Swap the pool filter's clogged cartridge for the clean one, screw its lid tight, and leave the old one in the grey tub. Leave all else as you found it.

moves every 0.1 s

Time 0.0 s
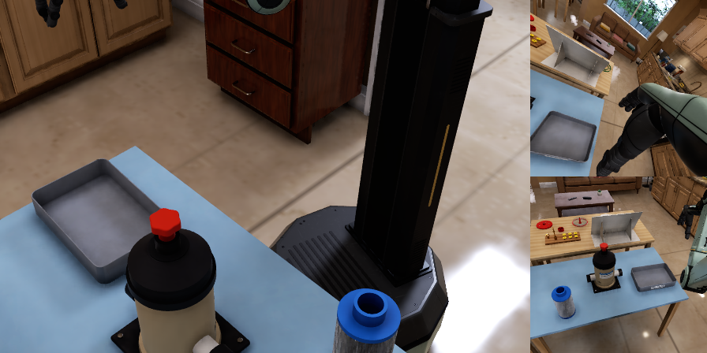C543 R412668549500600500412500453116t519487648i527625649m505626650r484626645e497670579

hold
R500501500
R500502500
R500502500
Re499502500
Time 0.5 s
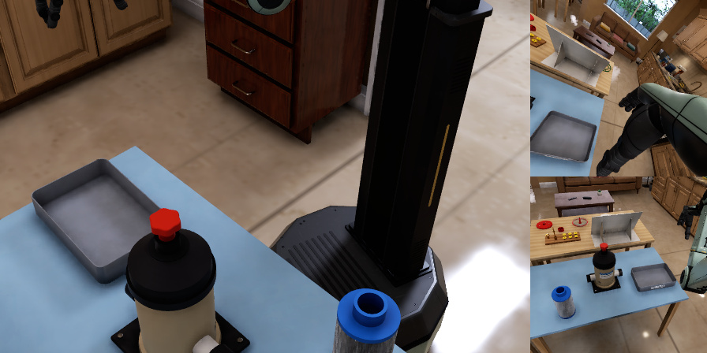C543 R412669549500600500412500453116t519487648i527625649m505626650r484626645e498670579

hold
hold
hold
hold
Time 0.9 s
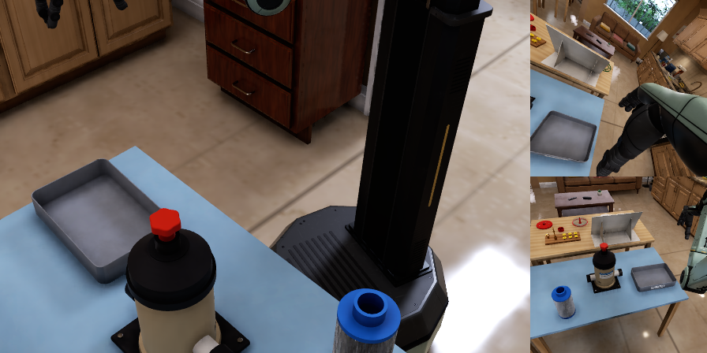C543 R412669549500600500412500453116t519487648i527625649m505626650r484626645e497671579

R504502492500501500500t500503501i500497501m500497500r500497500
R509504482499503500500t500506501i500494501m500493500r500493500
R514505470499505500500t500509501i500491501m500490500r500491500
R517507461499507500500t500510500i500490500m500489500r500490500
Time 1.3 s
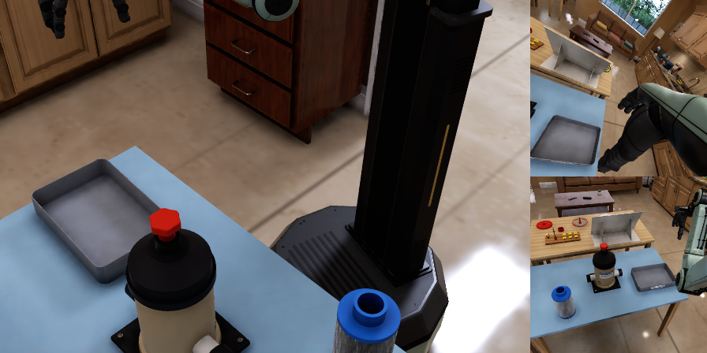C543 R416671539500600499409500459103t520495649i527617650m505617650r484618645e500672576

R520508456498509500500t500511500i500490500m500489500r500490500
R521508455498510500500t500511500i500490500m500490500r500489500
R521508455498511500500t500511500i500490500m500489500r500489500
R520508455497513500500t500510500i500490500m500490500r500490500
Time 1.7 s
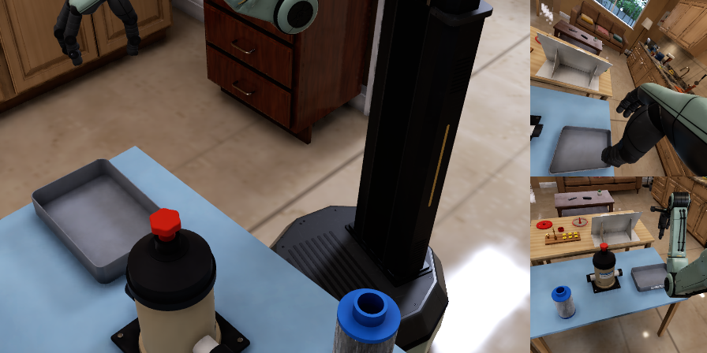C543 R425674519500600496403499475077t520508649i527604650m505604650r484604645e508674567

R520508454497514500500t500509500i500497500m500497500r500496500
R521508454497514500500t500499500i500501500m500499500
R521508454497514500500t500499500i500499500m500498500r500498500
R521509455497514500500t500506500i500497500
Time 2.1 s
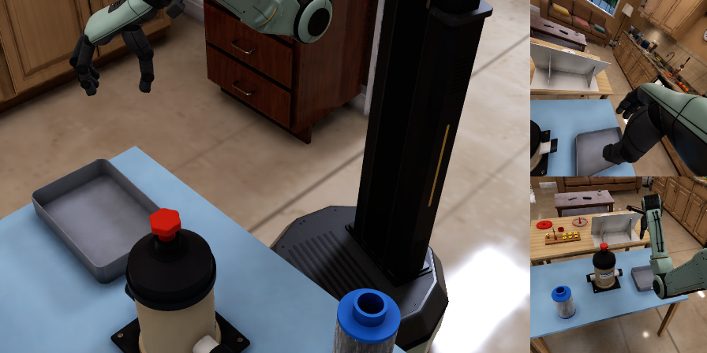C543 R434678498498600491400498497071t520511649i527601650m505600650r484601645e514674558

R521508455497514500500t501524497i500488499m500493499
R521508455496514500500t500501500i500500499m500499500
R521508454496513500500i500501500
R521508454497513500500
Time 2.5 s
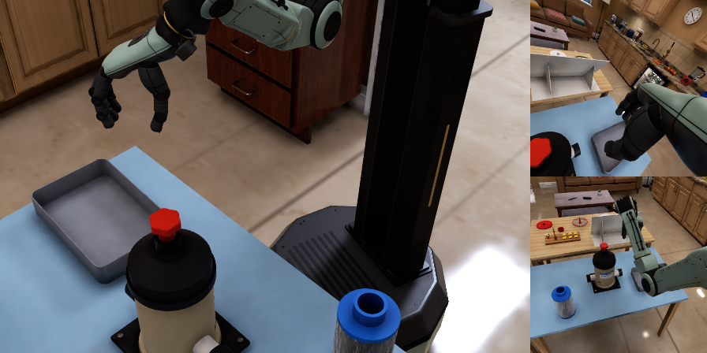C543 R444682478496599487402498519063t520516649i527598650m505598650r484599645e518671546

R521508455498512500500
R520508455498510500500
R519508457497509499500
R518507461498507499500
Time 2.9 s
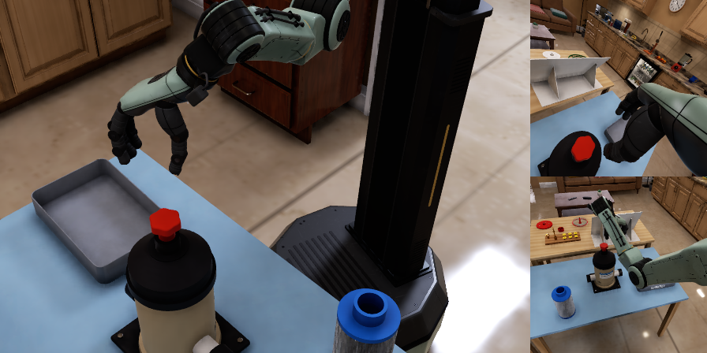C543 R452686458494599485406500534066t519514649i527598650m505598650r484599645e521664533

R514505471499504500500
R509503481499502500500
R504501491499501500500
hold
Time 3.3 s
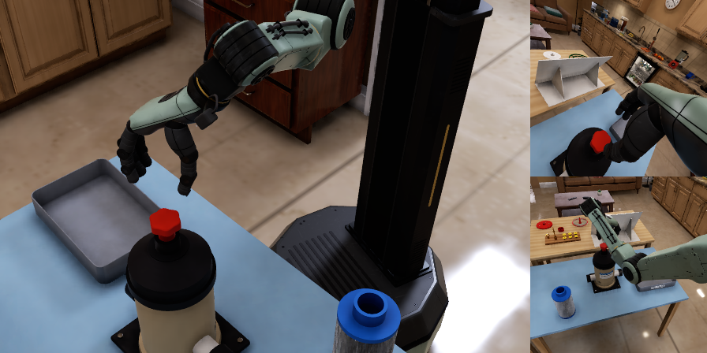C543 R456687451493599485407499538066t519514649i527598650m505598650r484599645e522659527

hold
hold
R500508499502501499500t500502500i500499500m500498500r500498500
R500517496504502498500t500505500i500495500m500495500r500495500
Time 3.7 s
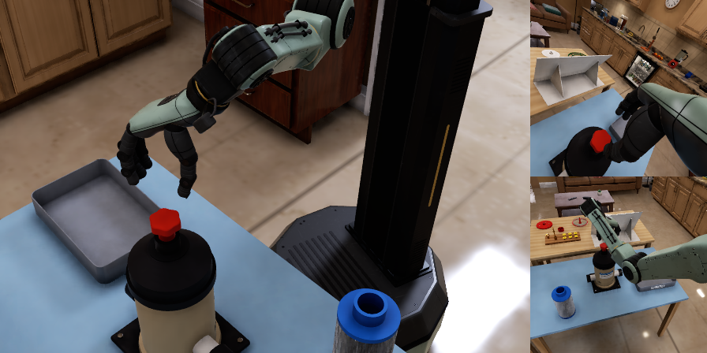C543 R456689451494599487408500539064t520515649i527598650m505597650r484598645e522659526

R500522494506503497500r500495500
R500525493508504496500t500505500i500495500m500496500r500495500
R500525493508504496500t500510499i500495499m500497499
R501524495506503497500t500501500i500498500m500499500
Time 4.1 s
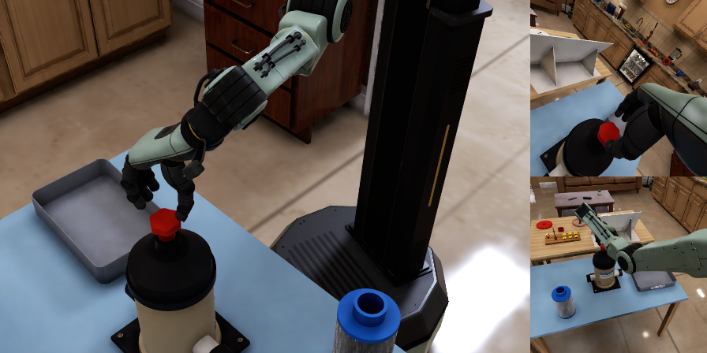C543 R456700448499600498410500544050t520523648i527591650m505592649r484593645e520652519

R501521496503502499500t500499500
R501517497
R501512498500500500500t500502500i500497500m500498500r500497500
R500506499t500507500i500493500m500494500r500494500
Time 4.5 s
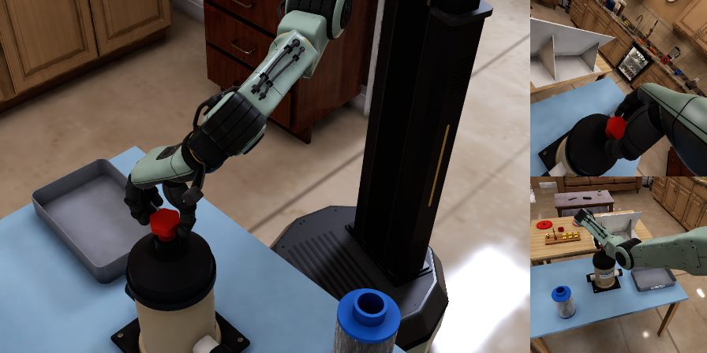C543 R456707447500600500411500545050t520522649i527590650m505591650r484591646e519648516

Rt500510500i500490500m500491500r500491500
Rt500510500i500494500m500489500
Rt501510498i500494498m500499499
Rt502524494i500487497m500496498
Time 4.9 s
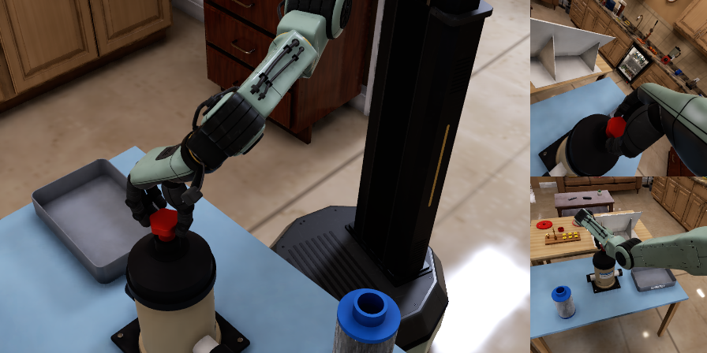C543 R456707447500600500411500545043t520525649i527586650m505587650r484583645e519648516

Rt502527492i500486496m500496497
Rt502527492i499484496m500494497
Rt502529491i499482495m501492497
R499499501500495500500t503534489i499478494m501490497
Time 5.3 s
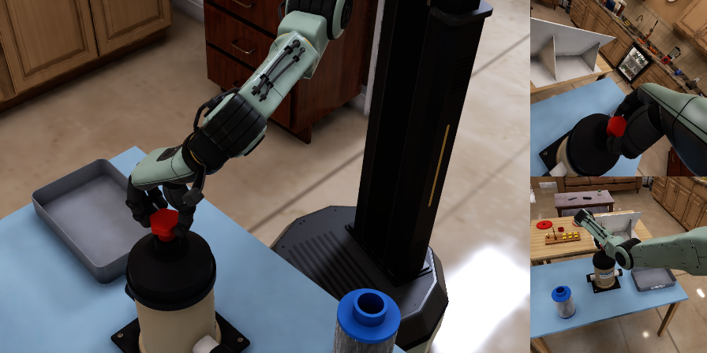C543 R456708447500600500410500544041t520527648i527586650m505588649r484583645e519648516

R500499501500484500500
R501499501500476500500
R501499501500470500500
R501499501500465500500
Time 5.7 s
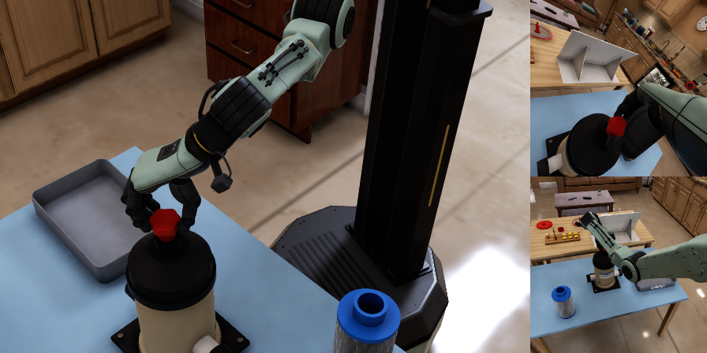C543 R457708447500600501400500506041t520528648i527586650m505588649r484583645e522658525

R500499501499463500500
R500499501499464500500
R500499501500465500500
R499499501500466500500
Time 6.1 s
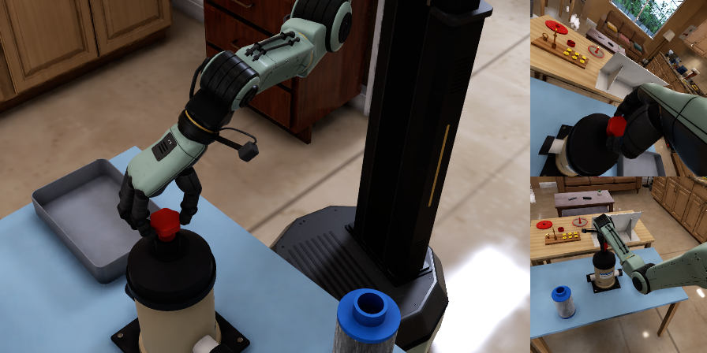C543 R457708447500600501412500453041t520527648i527586650m505588649r484583645e523667538

R499499501499467499500
R499499502499467499500
R499499501499467500500
R499499501500468500500
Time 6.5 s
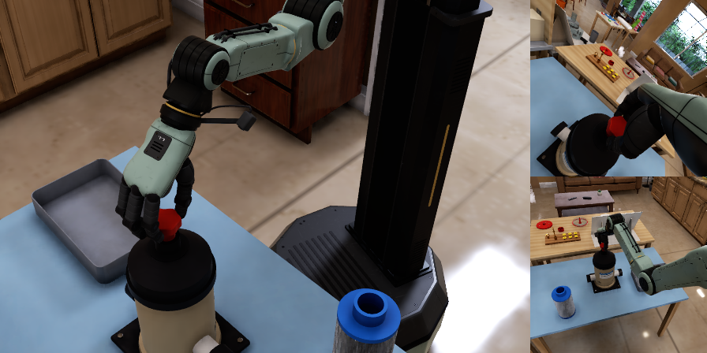C543 R458707448499600500445500416041t520527648i527586650m505588649r484583645e519670544

R499499501500468499500
R498499501500467499500
R498499501500467499500
R498499501500467499500
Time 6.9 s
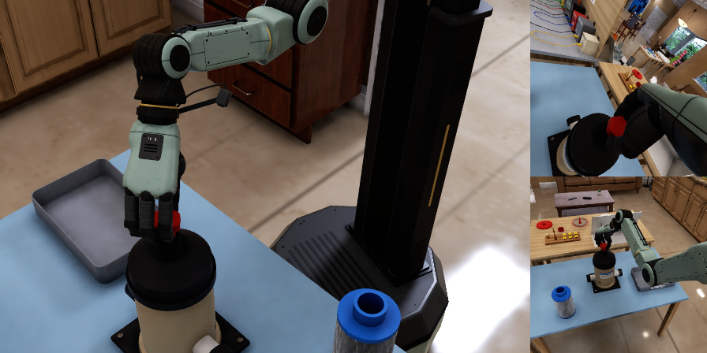C543 R457707448499600501492501400041t520527648i528586650m505587649r484583645e511666543

R498499500500466499500
R498499500500467499500
R498499500500469499500
R498499500500470500500
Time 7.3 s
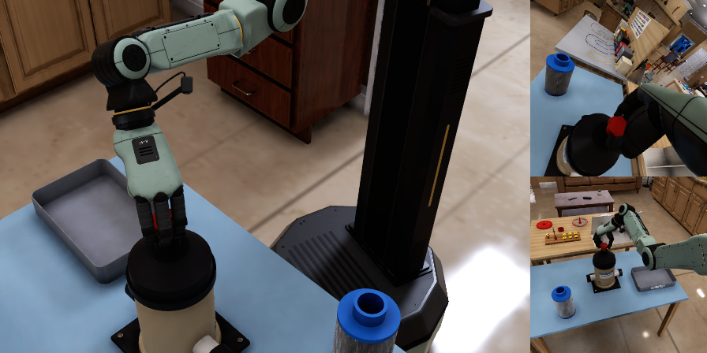C543 R457707448500600500540500408041t521527648i528586650m505587649r484583645e500656537

R498499499500472500500t501521495i499487497m500494499
R498500499500475499500t500504500i500498500m500499500
R498500499500479499500t499500500i500501500m500501500r500501500
R499500499500486500500t499500500
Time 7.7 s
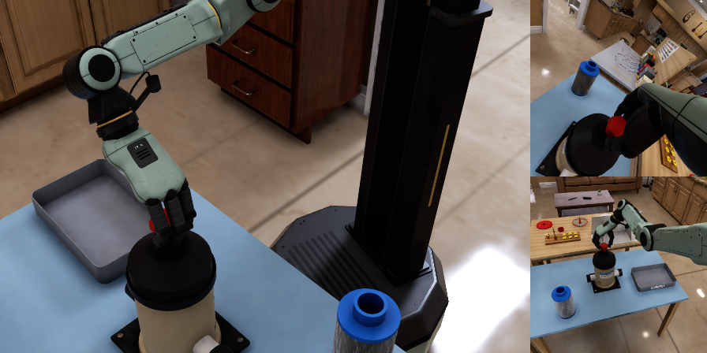C543 R457707448500600500569500428044t522525649i528588650m505588650r484584645e491642529

Rt499500500i500501500m500501500r500502500
R499499499501506500500t499500500m500501500r500502500
R499499499500515500500t498497499i500503500m500504500r500504500
R500499500500519500500i500503500m500503500
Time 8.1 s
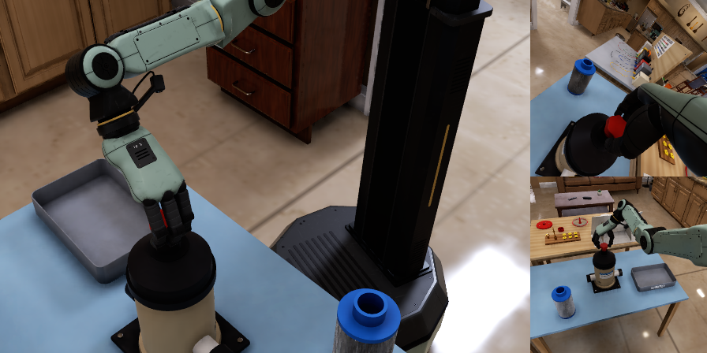C543 R456707448500600500560500420049t521523649i528590650m505591649r484587646e493644530

R501499500500522500500t499497499m500501500
R501499499500527500500i499500500r500503500
R500500499500531500500t500499500m500499500r500503500
R500500499500533500500t499500501i500499500
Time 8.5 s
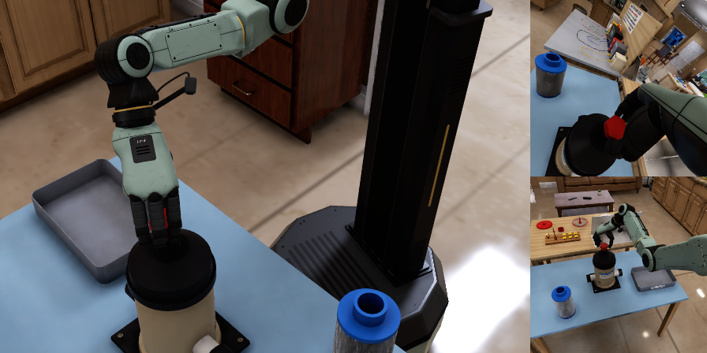C543 R456707448500600501521501402052t520521648i527591650m505591649r484590646e501657538

R500500500500533501500i500499500
R501500500500533501500
R501500500500534500500
R501500500500533501500
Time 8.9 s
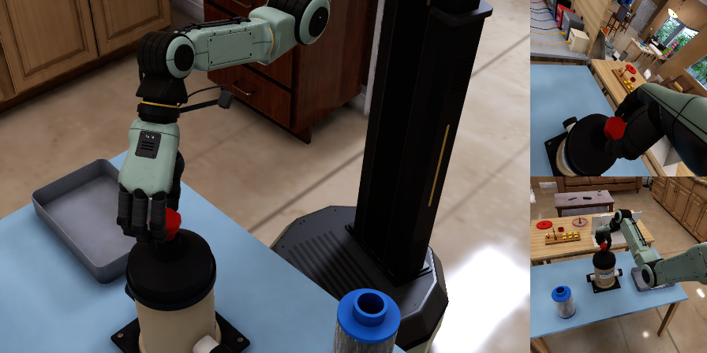C543 R456706448501600500469501405051t519521649i527591650m505591649r484591646e512666543

R500501500500532501500
R500501499500532501500
R500501499500532501500
R500500500501532501500
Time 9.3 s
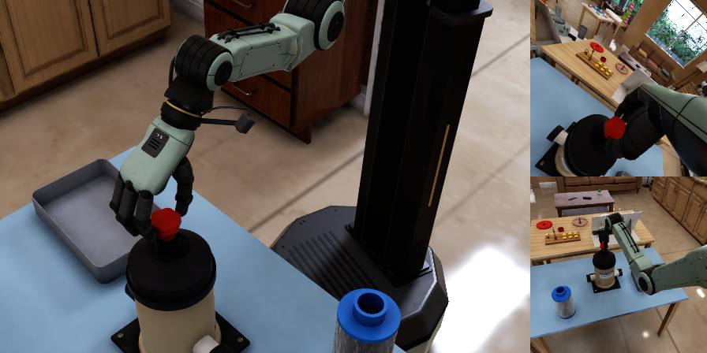C543 R456707448500600499427500431051t519521649i527591650m505591649r484591646e519669543

R501500500501532500500
R501500499501533500500
R500501499501534501500
R500501500501535501500
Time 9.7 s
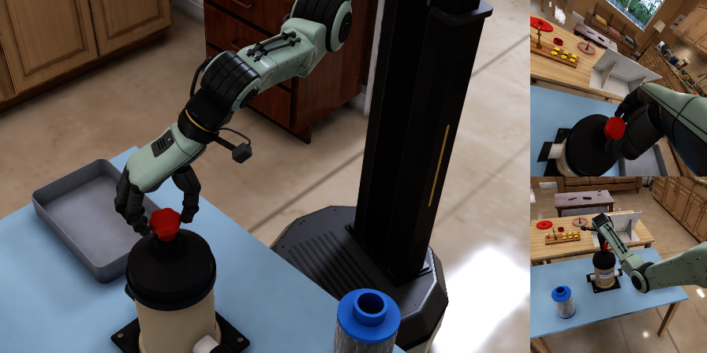C543 R456707448500600499403500476051t519521649i527591650m505591649r484591646e522667537

R500500500501535500500
R500500499502534500500
R500500500502534500500
R501499500501533500500t500504500i500496500m500498501r500497500
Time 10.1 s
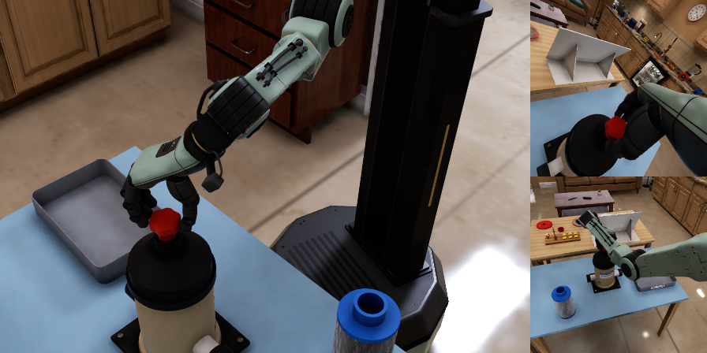C543 R456707448500600499404500529051t519521649i527591650m505591649r484591646e521657524

R500499500501530500500t500506500i500494500m500496501r500495500
R500499500501522500500i500494500m500495500r500495500
R500499500501511500500t501500500i500499500m500494500r500495500
R500500500501498499500t501506499i500496499m500498499r500495500
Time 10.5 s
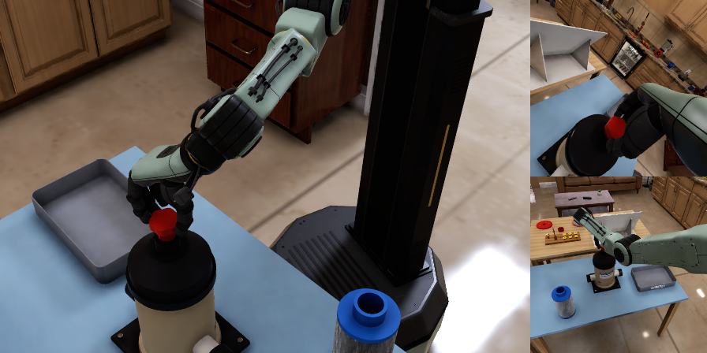C543 R456707447500600500415500553045t519523649i527587650m505586650r484585646e518645514

R501499501501484499500t503521495i500488497m500495498
R501499501500476500500t503535490i500480495m501492497
R500500500500472500500t503538488i499478494m501490497
R500499500500467500500t502538488i499476494m501489497r500499500
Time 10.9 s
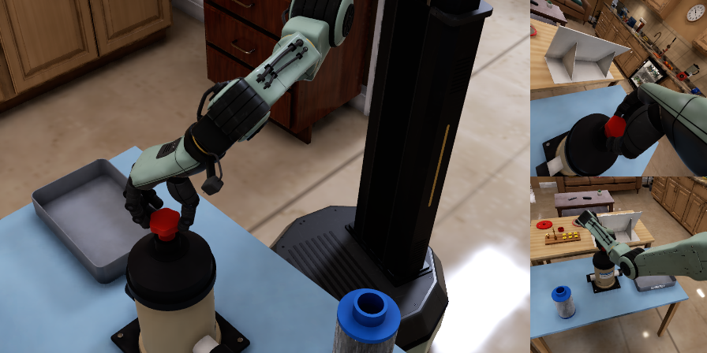C543 R457707447500600501402500517041t520527648i527586650m505586650r484582646e521656523

R499499501499464500500r500498500
R499499501499464500500
R499500501499465500500t503535489i499478494
R499500500499465500500t502530491i499481495m500491497
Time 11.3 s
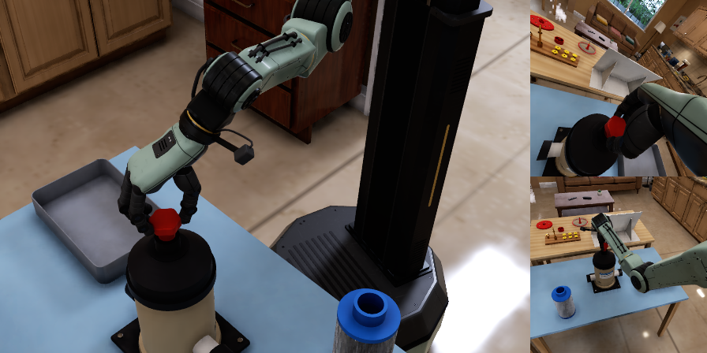C543 R457707448500600500407500463040t520527649i528586650m505586650r484580645e523666536

R499500500500466500500t501527493i499483496m500492498
R498500500500467499500t501524494i499484496m500493498
R498500500499467499500t501523494i499485496
R498500500499468499500t501521495i499486497m501494498
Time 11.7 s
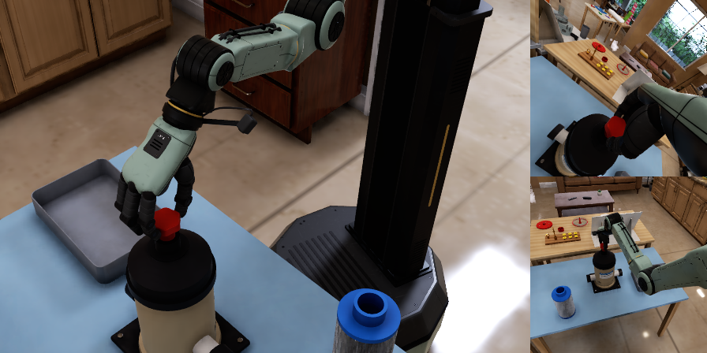C543 R457707448500600500438500422041t520526649i527586650m505585650r484580645e519669543

R498500500500468499500
R498500500500467499500t500526494i500484496m501493498
R498500500500467499500t500529493i500482496
R498500500500467499500t500529492
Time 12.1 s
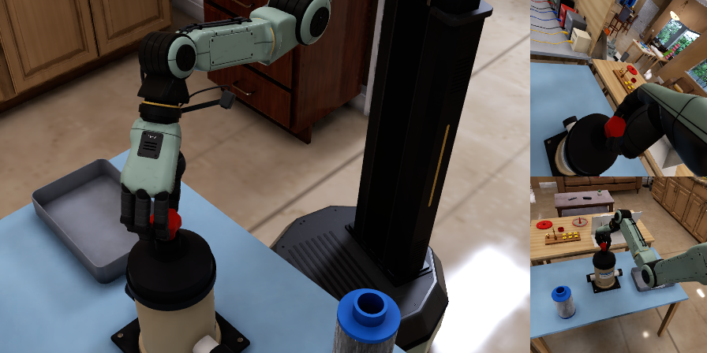C543 R457706448499600501484501401041t520526649i528586650m505585650r484580645e512667543

R498500499500467499500
R498500499500467499500t500527493i499483496
R498500499500468499500
R498500499500470499500
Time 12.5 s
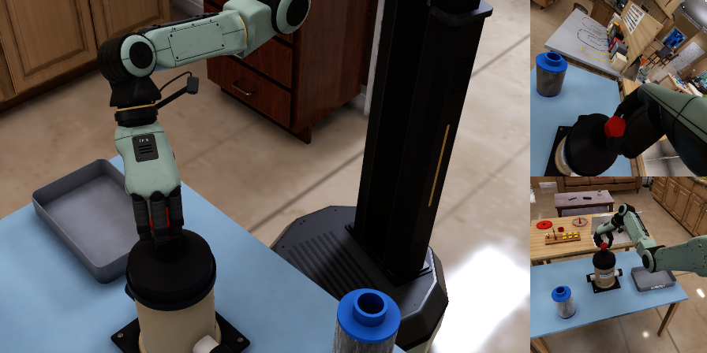C543 R457706448499600500533500406041t520526649i528586650m505585650r484580645e502658538

R499500499500471499500t499525494i499485496m500494498
R499500499501473499500t499512498i499493499m500497499
R498500498501477499500t501500500i500500501m501500500
R499500498500481499500t500499500i500501500m500501500r500501500
